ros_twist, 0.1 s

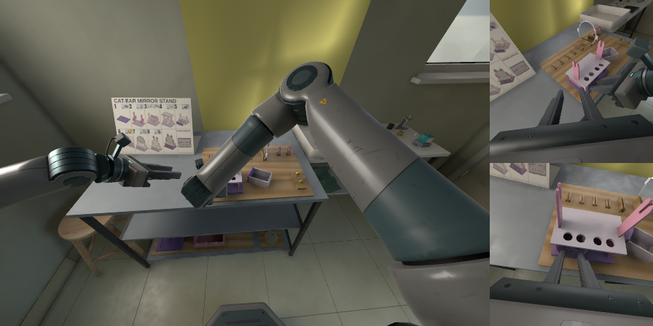R 565 105 51, 61 2 -79, 3 -100 0, 32. L 562 234 171, 58 -45 -68, -61 -79 1, 40. Base. Head -3 42. Camera 138 -2 590, 74 -4 -67, -5 -100 0

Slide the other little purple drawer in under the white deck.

right_twist: {linear: {x: 0.000, y: 0.000, z: 0.000}, angular: {x: 0.00, y: 0.00, z: 0.00}}
right_gripper: {position: 0.032}
left_twist: {linear: {x: 0.000, y: 0.000, z: 0.000}, angular: {x: 0.00, y: 0.00, z: 0.00}}
left_gripper: {position: 0.040}
cmd_vel: {linear: {x: 0.000, y: 0.000}, angular: {z: 0.00}}
head: {pan: 0.00, tilt: 0.00}
